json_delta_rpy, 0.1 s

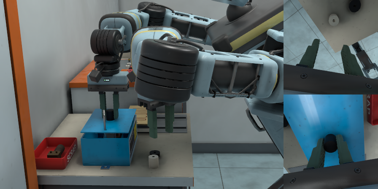R 499 36 916, 1 0 -100, 100 -1 1, 23. L 346 164 915, 0 0 -100, -71 -71 0, 44. Base. Camera 291 1144 1290, 10 -96 -27, -100 -9 -4

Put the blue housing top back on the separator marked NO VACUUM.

{"right": {"position": {"x": 0.3, "y": -0.1, "z": -3.6}, "grip": 0.00}}
